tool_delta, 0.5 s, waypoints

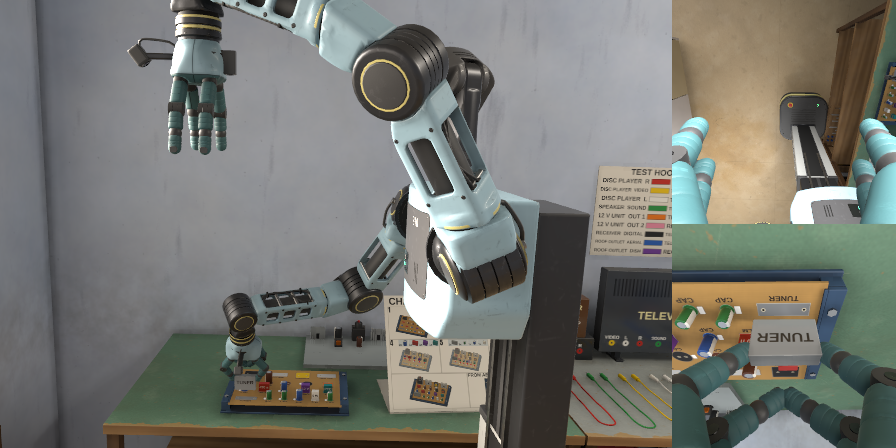R -205 601 1311, -1 86 51, -100 0 -1, 44, tips 19 -29 130, 19 31 131, -19 5 124, -19 -5 124. L -186 22 768, 0 100 0, -4 0 100, 112, tips 19 66 131, 19 -66 131, -19 -66 131, -19 66 131. Base. Camera 702, 1 17 99, 100 -3 0

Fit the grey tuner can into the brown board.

R504499518500500499486t499540482i501443461m500473479r500527479 B500500500
